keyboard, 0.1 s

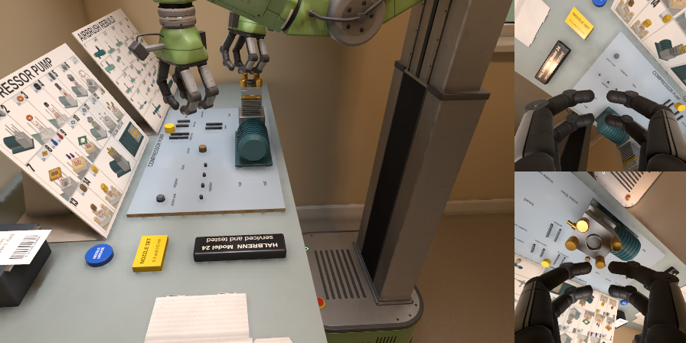R -41 261 847, -16 97 -16, 65 -2 -76, 20, tips 18 -18 131, 18 18 131, -18 19 130, -18 -19 131. L -131 254 602, 0 100 0, -69 0 73, 15, tips 19 15 131, 18 -16 131, -18 -15 130, -18 15 130. Base. Camera 1278, 0 55 84, 100 0 0

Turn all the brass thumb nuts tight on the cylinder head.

R> a1 f5 s3 q3 j1 x1
